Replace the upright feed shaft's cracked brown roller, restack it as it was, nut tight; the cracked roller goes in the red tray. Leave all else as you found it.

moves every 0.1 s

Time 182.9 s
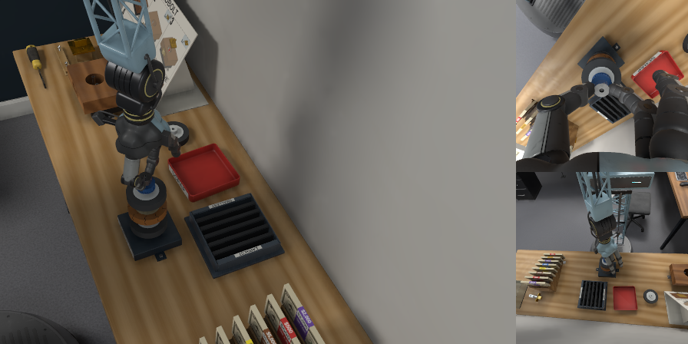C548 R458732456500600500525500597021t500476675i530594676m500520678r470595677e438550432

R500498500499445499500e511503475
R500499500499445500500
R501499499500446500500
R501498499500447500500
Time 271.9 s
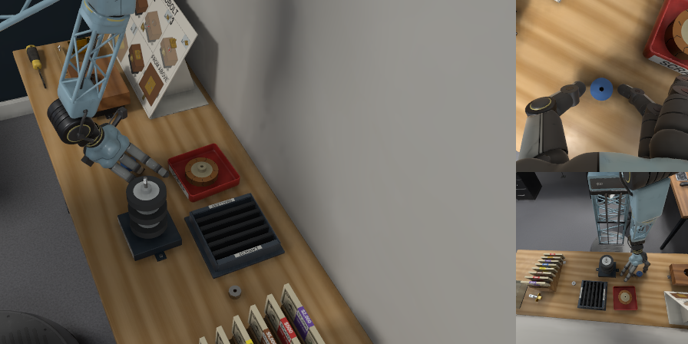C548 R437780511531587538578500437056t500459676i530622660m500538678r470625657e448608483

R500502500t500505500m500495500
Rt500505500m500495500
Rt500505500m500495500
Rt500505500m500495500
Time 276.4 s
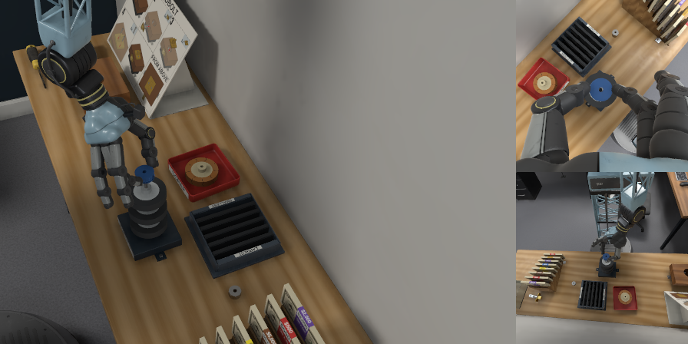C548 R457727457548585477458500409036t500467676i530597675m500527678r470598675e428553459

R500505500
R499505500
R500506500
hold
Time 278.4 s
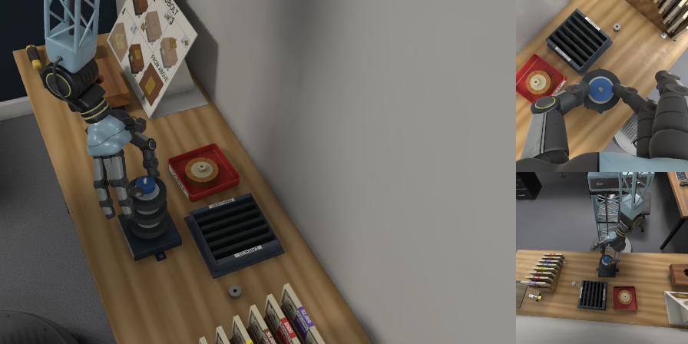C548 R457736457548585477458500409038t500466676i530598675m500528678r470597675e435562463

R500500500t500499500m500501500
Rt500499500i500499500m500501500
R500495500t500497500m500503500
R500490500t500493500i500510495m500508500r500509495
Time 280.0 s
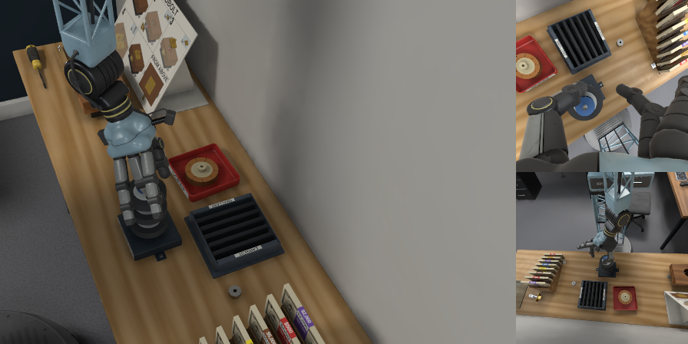C548 R467728450541589481491483402052t500461676i530625657m500536678r470624657e429550453

R540519472490466515500
R538519472490465514500
R539519472491465513500
R539520473493465513500
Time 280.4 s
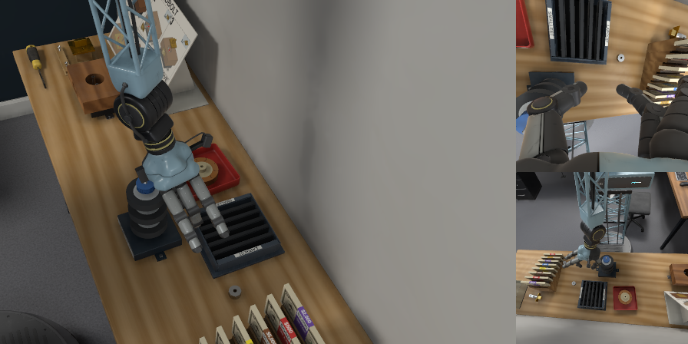C548 R485737436528595487550474417052t500461676i530625657m500536678r470624657e437557449

R539521472494464512500
R538523472495464512500
R537525474496464511500
R535529476498464510500
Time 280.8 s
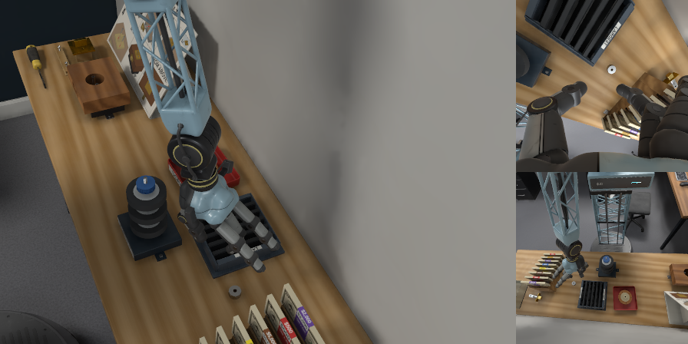C548 R500748424515599492589483458052t500461676i530625657m500536678r470624657e450568440

R532532477499463510500
R528537480500463510500
R523541485501465509500
R514541491502471506500
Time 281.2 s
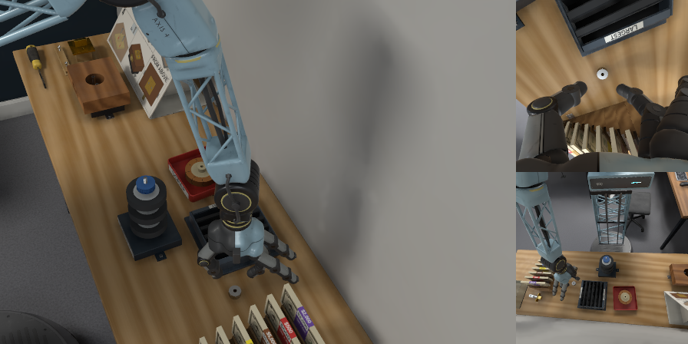C548 R510762417504600497600497503052t500461676i530625657m500536678r470624657e464584422

R507537496502479504500
R502528500502489502500
R500520501
R500510501
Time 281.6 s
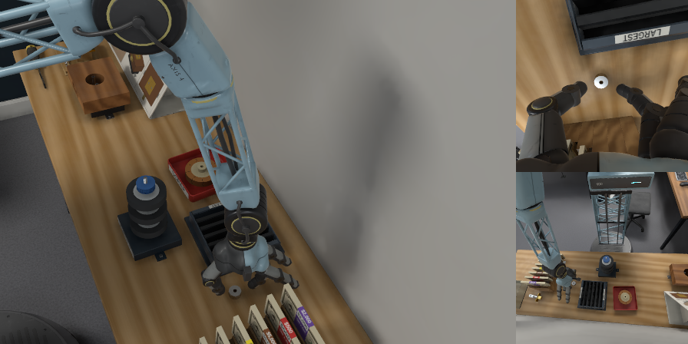C548 R511774415499600500597501523052t500461676i530625657m500536678r470624657e470596415

hold
hold
hold
R499505500t500502500m500498500
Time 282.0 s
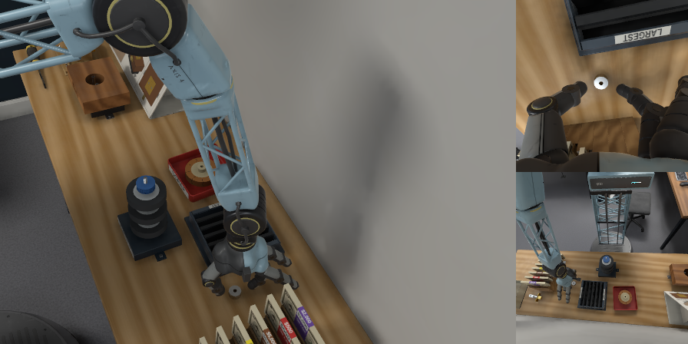C548 R511775415500600500597500523052t500461676i530625657m500536678r470624657e470597415

R498509501t500505500m500495500
R498511501t500505500
R499510501500500499500t500505500m500495500
R499508500t500505500m500495500
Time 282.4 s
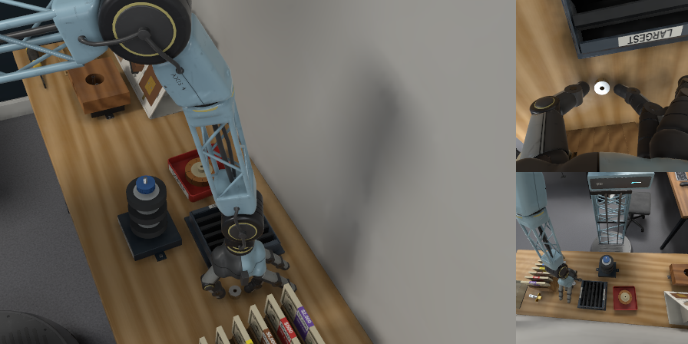C548 R511779416500600500597500523043t500465676i530625657m500532678r470624657e472600415

R500504500t500505500m500495500
R500502500t500505500m500495500
Rt500505500m500495500
Rt500505500m500495500
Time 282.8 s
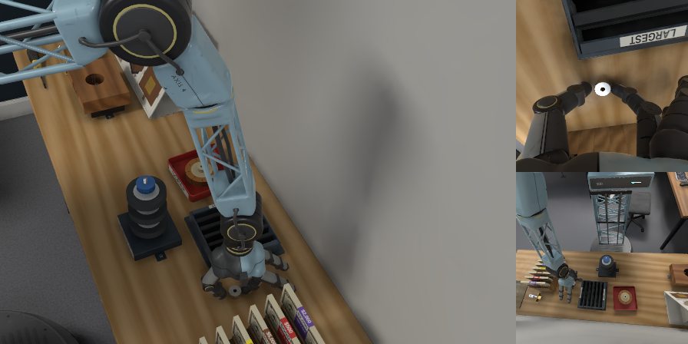C548 R511780416500600500597500523032t500470676i530625657m500525678r470624657e472601415

R501501500t500505500m500495500
Rt500505500m500495500
Rt500505500m500495500
Rt500505500m500495500
Rt500504499m500495498
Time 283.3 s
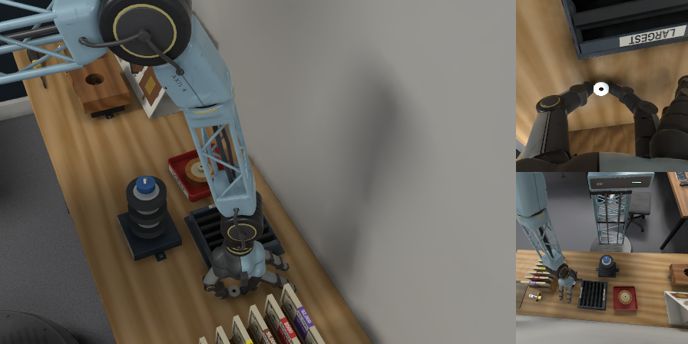C548 R511780416500600500597500523024t500474676i530625657m500521679r470624657e472601415

Rt500511496i500495505m500484493r500495505
Rt500517493i500493506m500474488r500493506
Rt500519492i500493506m500472487r500493506
Rt500519493i500490508r500490508
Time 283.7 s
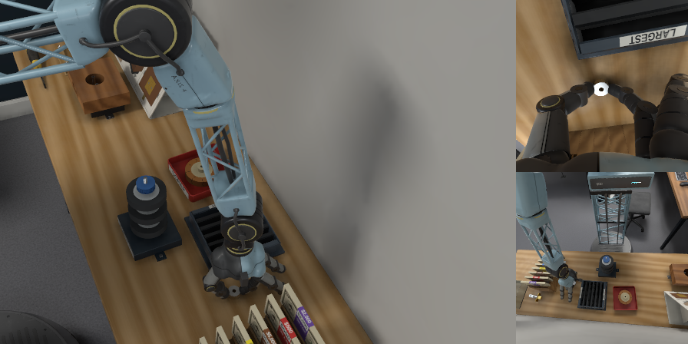C548 R511780416500600500597500523021t500476675i530615665m500520677r470615665e472601415

R500499500i500493505r500493505
R500491500i500495503m500472487r500495503
R500480500500497500500i500497502r500497502
R499468501500484500500
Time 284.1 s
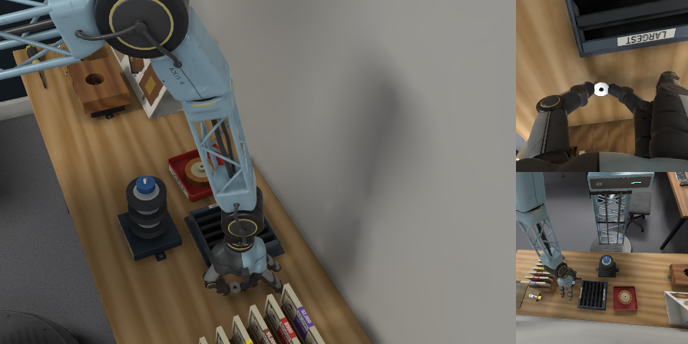C548 R511777416501600500597499524021t500476675i530605672m500520677r470605672e471598415

R498461501499470500500
R497458502499460500500
R495458504499456500500
R492459505500456500500
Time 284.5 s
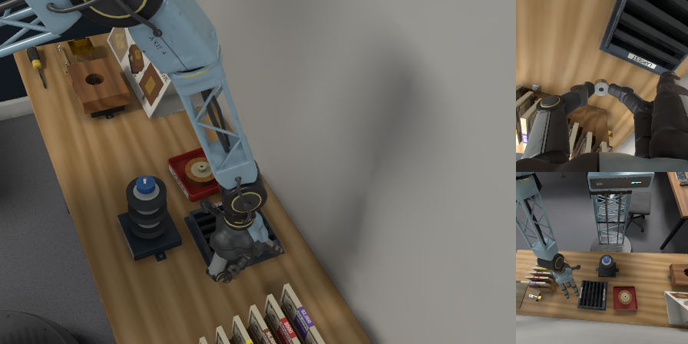C548 R509757417501600500565500576021t500476675i530605672m500520677r470605672e465583410

R489460508500456501500
R486462510499456501500
R483464512499455500500
R480467515499455500500
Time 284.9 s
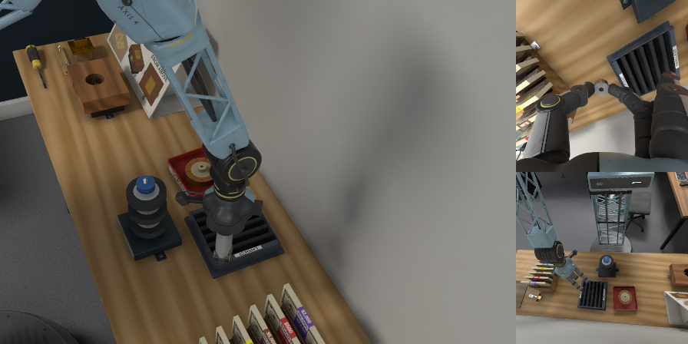C548 R504743421501600500513500599021t500476675i530605672m500520677r470605672e456569403

R477470516500456500500
R474474519500456501500
R472477520499456501500
R470481522499456500500
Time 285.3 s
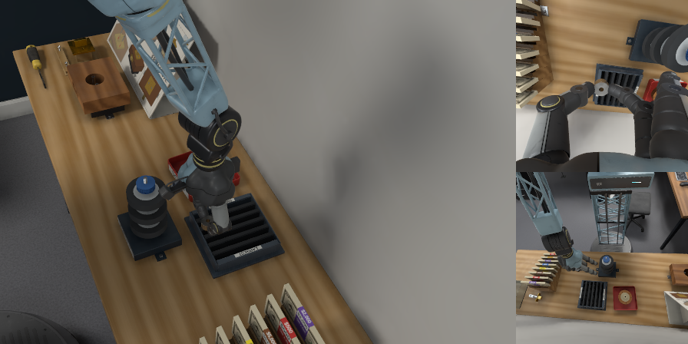C548 R494732429501600500450501587021t500476675i530605672m500520677r470605672e449560398

R469485523500456500500
R467488524500456500500
R467490523500456501500
R467491524500456501500
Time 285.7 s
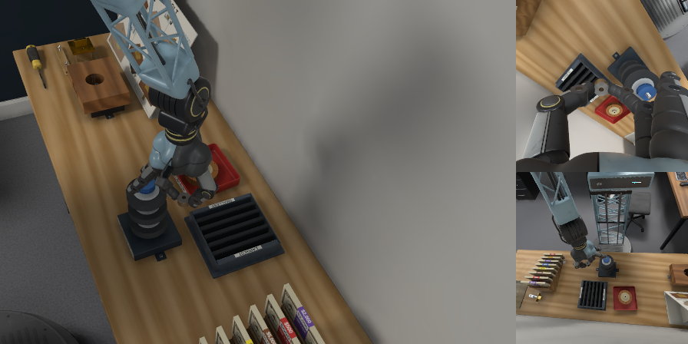C548 R479726440501600500405501530021t500476675i530605672m500520677r470605672e444554398

R467491524500456500500
R466491524500456500500
R466492525499456500500
R467497524500457500500
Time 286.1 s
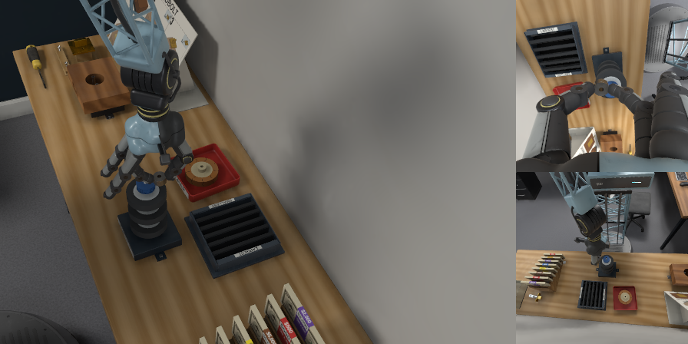C548 R466722451501600500406501466021t500476675i530605672m500520677r470605672e442552399

R470503522500460500500
R480510515500469501500
R490513507500479501500
R497510502500490501500
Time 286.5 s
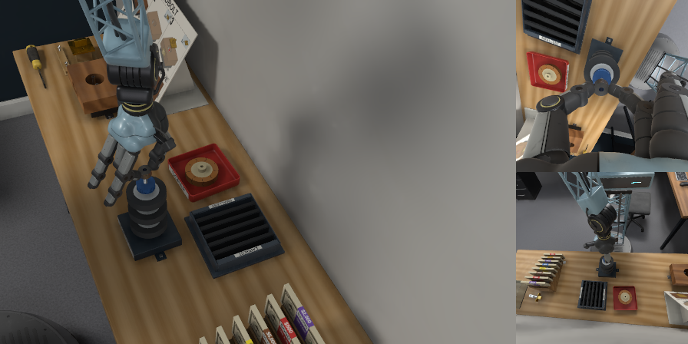C548 R458726456500600500428500431021t500476675i530605672m500520677r470605672e445555401

hold
hold
hold
R501501499
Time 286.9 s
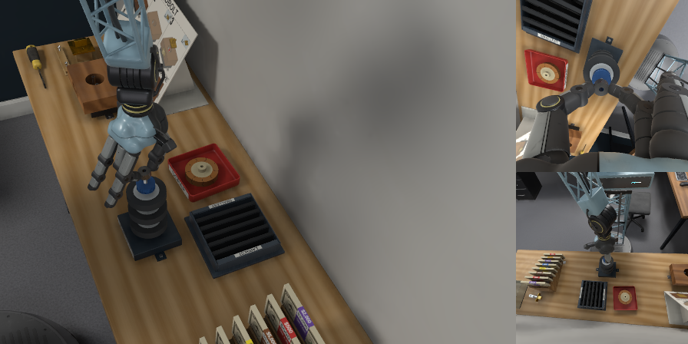C548 R458727456500600500428500431021t500476675i530605672m500520677r470605672e446556402

R501503499
R500504500
R500504500
R500505500
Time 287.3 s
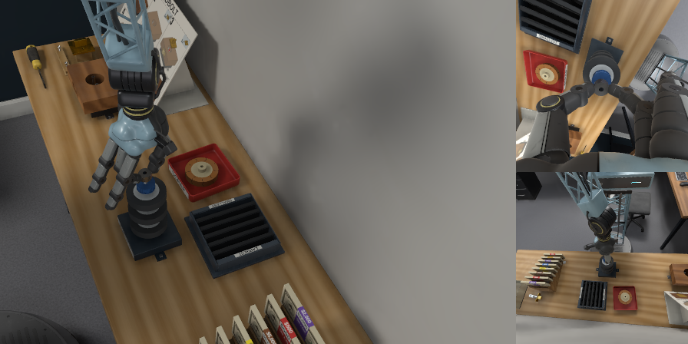C548 R459729456500600500428500431021t500476675i530605672m500520677r470605672e447557402

R500506500
hold
hold
hold
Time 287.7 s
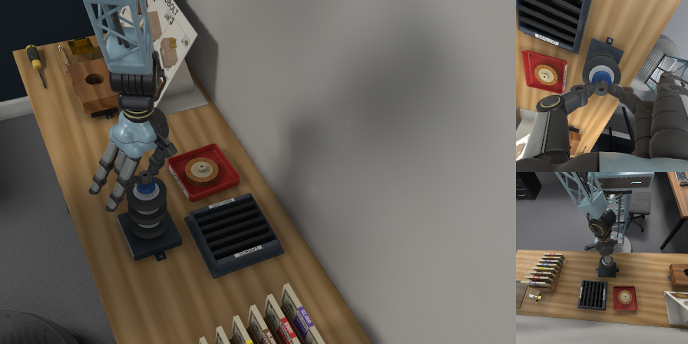C548 R458730456500600500428500431021t500476675i530605672m500520677r470605672e448558403

R500502500
R500505500500503500500
R500504500501518500500
R500502500501535500500
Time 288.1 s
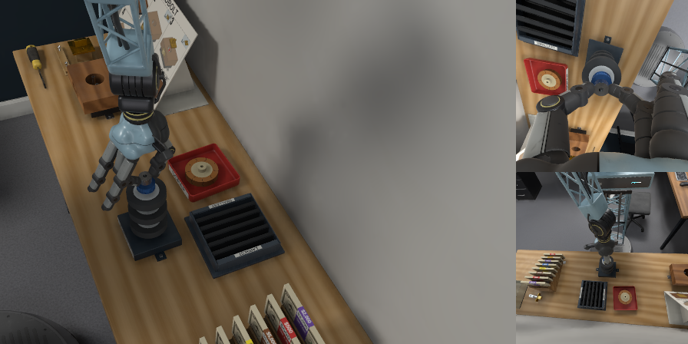C548 R458731456500600500417500444020t500476675i530605672m500519677r470606672e448558405

R500501500500545500500
R501501500500548500500e492492523
R501501500500549500500
R501501500500550501500
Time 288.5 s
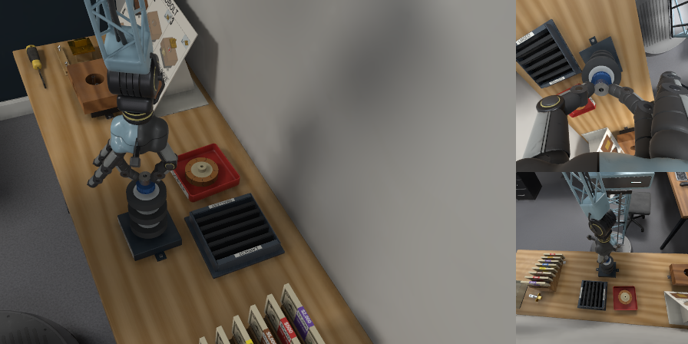C548 R458731456500600500401500511020t500476675i530606672m500519677r470606672e445554414

R501501500500551501500
R501501500500553500500
R500501500500555500500
R500501500500556500500
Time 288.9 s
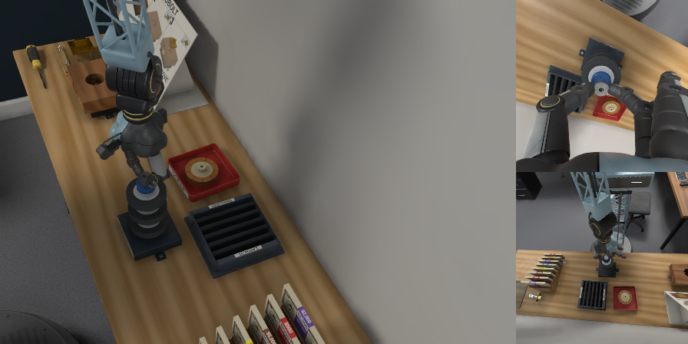C548 R458731457500600500429500571020t500476675i530606672m500519677r470606672e440551425

R500501499500556501500
R500501499500556501500
R500501499500556501500
R500501499500556500500
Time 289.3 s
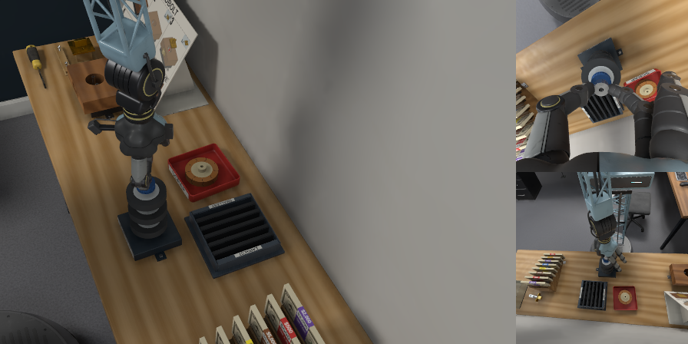C548 R459731457500600500503500600020t500476675i530606672m500519677r470606672e436550434

R500501499500556500500
R500501500501556500500
R500501500501556501500
R499501500500556501500
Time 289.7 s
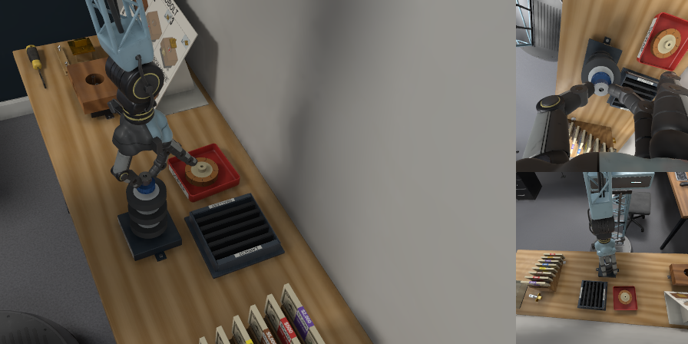C548 R459731457500600500581500558020t500476675i530606672m500519677r470606672e433549441

R499501500500555501500
R499501500500555500500
R499501500501556500500
R499501500501556500500
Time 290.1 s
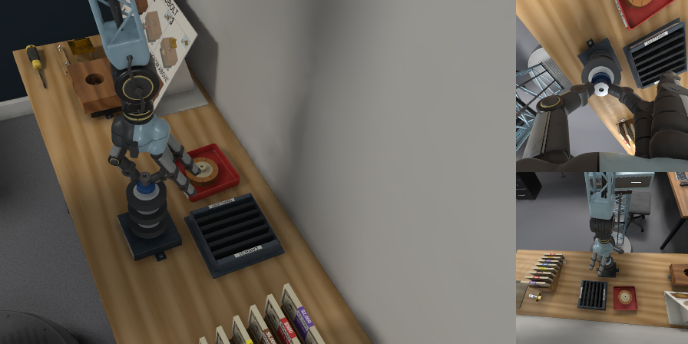C548 R458731457500600500598500481020t500476675i530606672m500519677r470606672e430549447

R500501500501555500500
R499501501500555501500
R500501501500556501500
R500501501500556500500
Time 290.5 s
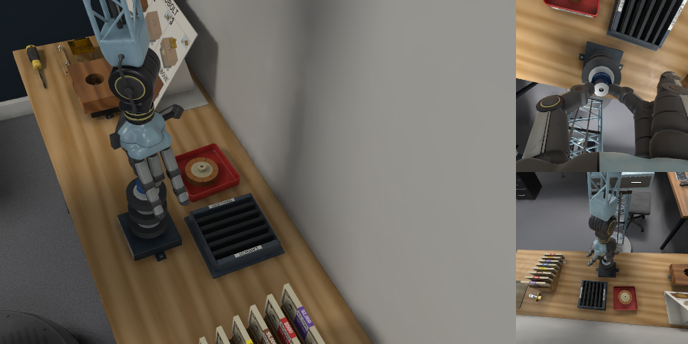C548 R458731457500600500553500415020t500476675i530606672m500519677r470606672e427550454

R499500501501555500500
R500501501501555500500
R500501500501556500500
R500501501500556500500
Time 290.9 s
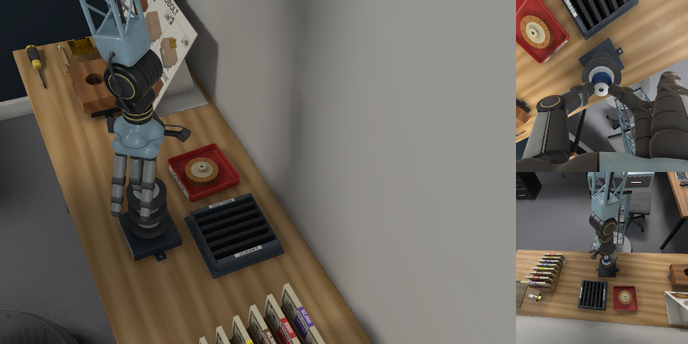C548 R458731457500600500475501403021t500476675i530606672m500520677r470606672e423551462

R500501501500555500500e487507525
R500501501500553500500
R500501500501549500500
R500501500501532500500
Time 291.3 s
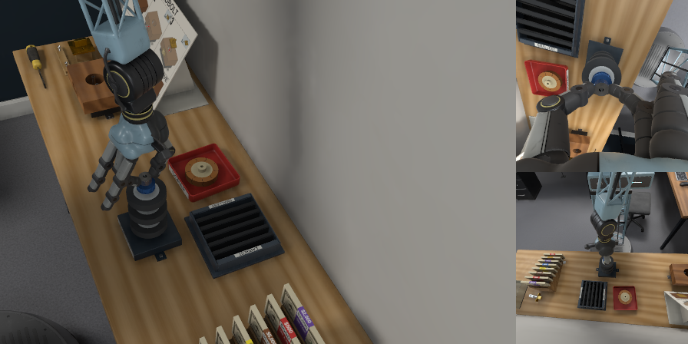C548 R458731457500600500417501445020t500476675i530606672m500520677r470606672e418554472

hold
hold
hold
R501501500499498500500t500510497i500501499m500484495r500501499
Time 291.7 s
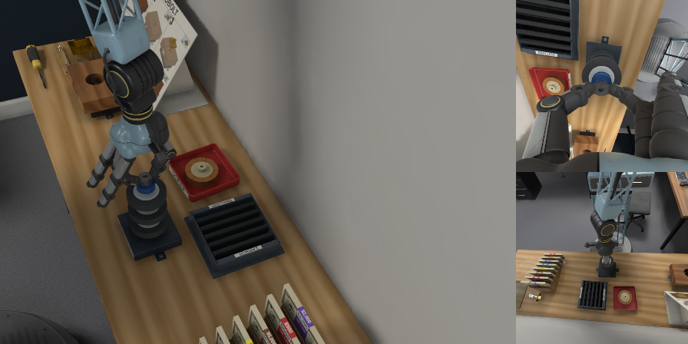C548 R458731457500600500414500449021t500476675i530606672m500520677r470606672e417554473

R501501500500496500500t500501500i500501500m500498500r500501500
Rt500499500m500501500
R500501499500495500500i500502499r500502499
R500501499499477500500t500499500
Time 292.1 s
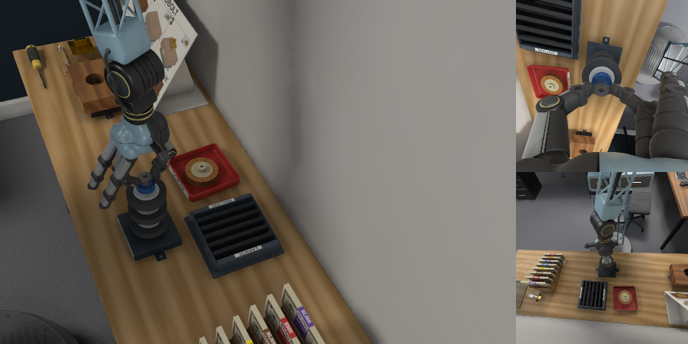C548 R458731457500600500419500442025t500474676i530606671m500522678r470606672e417554473

R500500500499458500500t500499500i500499501m500500499r500499501
R500500500500448500500t500496500i500499500m500503500r500499500
R501500499500446500500t500495499m500503499
R501499500500445500500t500496500m500503500
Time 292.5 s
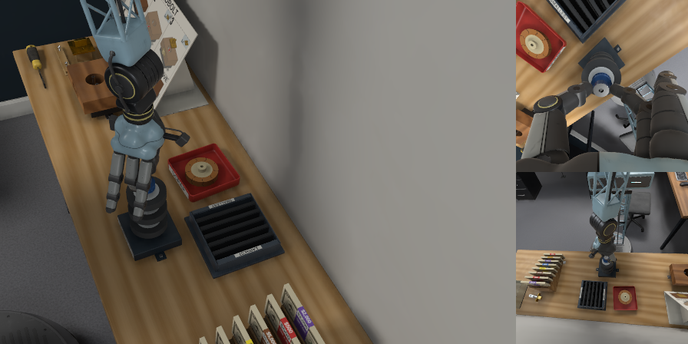C548 R458732457500600500471500404029t500471676i530602674m500524677r470602674e422552464

R500499501500445500500t500499500i500507495m500503500r500507495
R500500500500445500500i500517489m500503501r500517489
R500500500500445500500i500516489r500516489
R500499500500445500500i500520485r500520485
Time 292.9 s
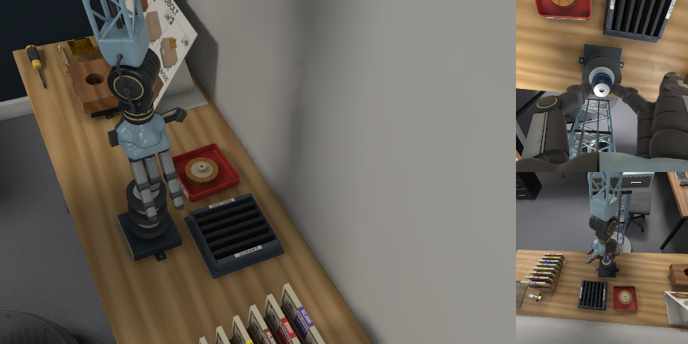C548 R458732457500600500550500413034t500470676i530609669m500527678r470609669e427550455

R500499500500446500500
R500500500500446500500
R500500500499446500500i500509492r500509492
R500500500499446499500i500505496r500505496
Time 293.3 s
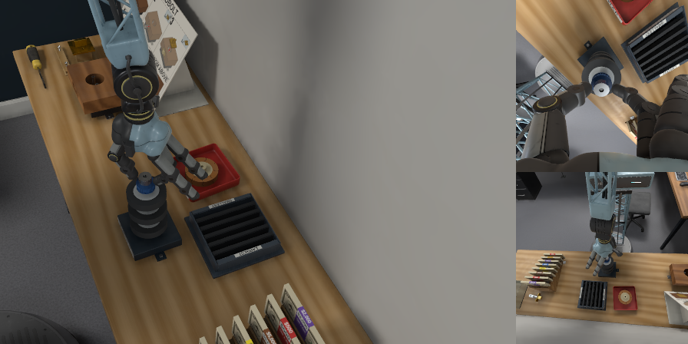C548 R458731457500600500599500486034t500470676i530621660m500528678r470621660e430549449

R500500500500445500500i500505496r500505496
R500500500500445500500
R501500500500446500500i500501499
R499500500500446500500i500501499
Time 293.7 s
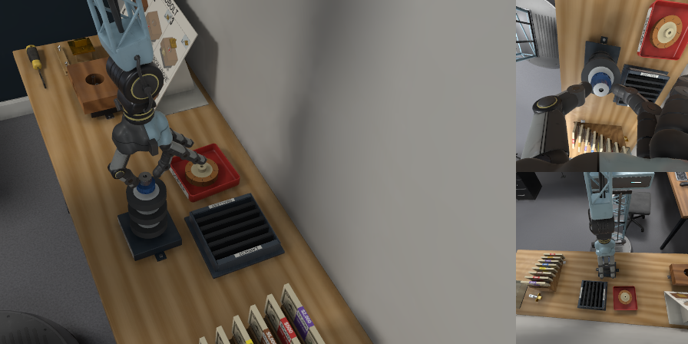C548 R459731457500600500578500562034t500470676i530623658m500528678r470623658e433549442

R499500500499446500500
R500500499499446499500
R500500500500446499500
R500500500500446500500
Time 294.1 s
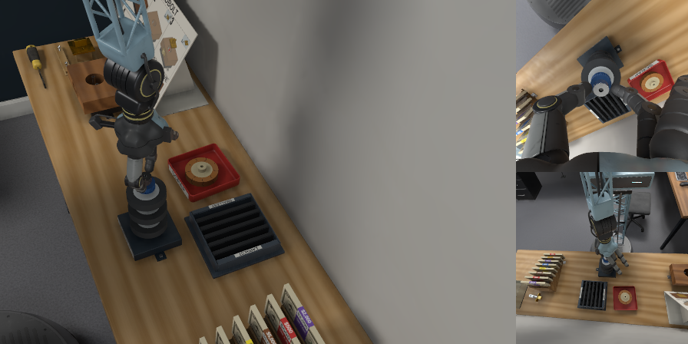C548 R458731457501600500519500598034t500470676i530623658m500528678r470623658e435550437

R500500499499445500500
R500500500500445499500
R499500500500446500500
R500500499500446500500
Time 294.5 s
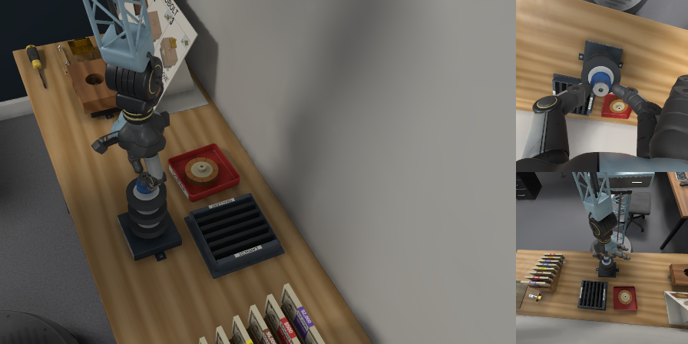C548 R458731457500600500434500575034t500470676i530623658m500528678r470623658e439551428

R501500499500446499500
R500500500500448499500
R499500501499449499500
R500500499499451500500
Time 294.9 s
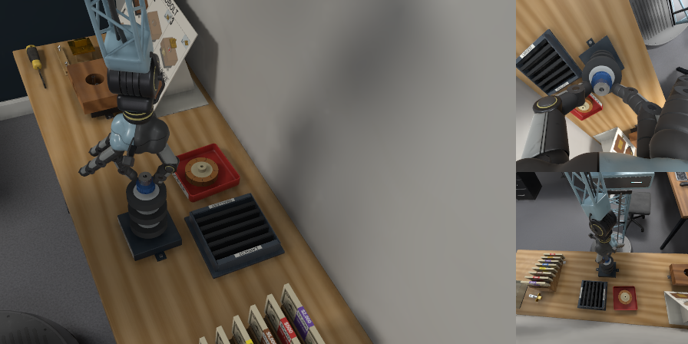C548 R459731457501600500401501517034t500470676i530623658m500528678r470623658e444554417

R500500499500452500500
R500500499500453500500
R499500500500454499500
R500500500500458500500
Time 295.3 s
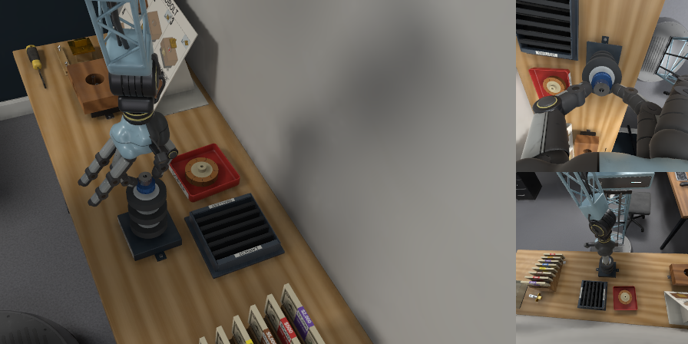C548 R459731456501600500418500443034t500470676i530623658m500528678r470623658e448558407

R500500500500473500500
hold
hold
hold
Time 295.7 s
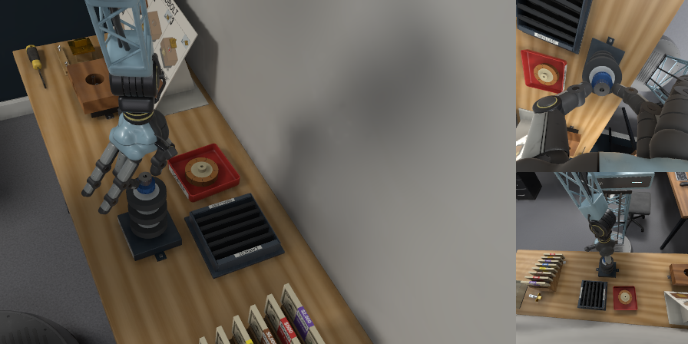C548 R459731457500600500428500430034t500470676i530623658m500528678r470623658e449559404

R500500499500503500500t500501500m500499500
R500500499500504500500t500505500m500495500
hold
R500499500500501500500m500495500
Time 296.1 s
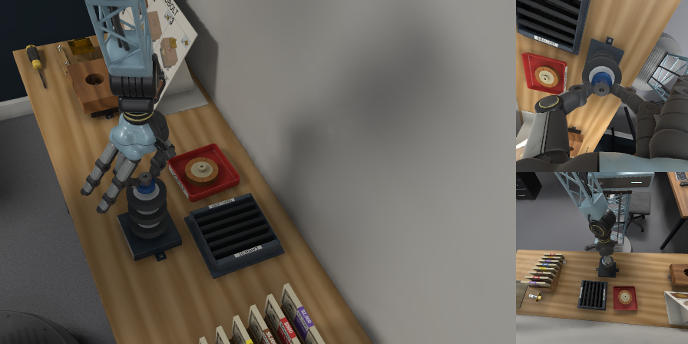C548 R459731456500600500426500433028t500473676i530623658m500524678r470623658e449559404

Rt500505500m500495500
Rt500499500m500495500
Rt500504499i500501499m500494498r500501499
R500500500500503500500t500511496i500498502m500484493r500498502
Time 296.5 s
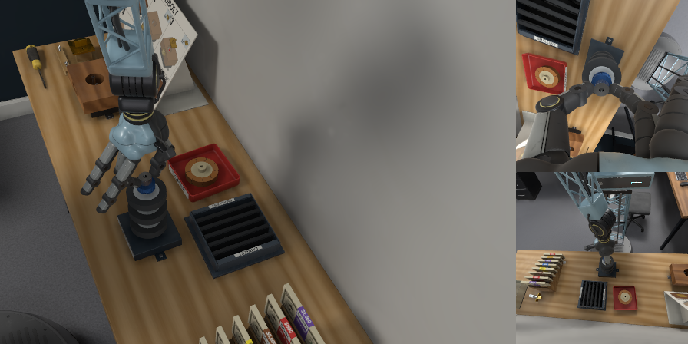C548 R459731456500600500425500433024t500474676i530623659m500522678r470623659e449559404

R500500500500519500500t500519493i500494505m500474488r500494505
R500500501500536500500t500519493i500491507m500473488r500491507
R500500501500545501500t500519493i500490507m500473488r500491507
R500499500501547501500i500493505r500493505e492492518
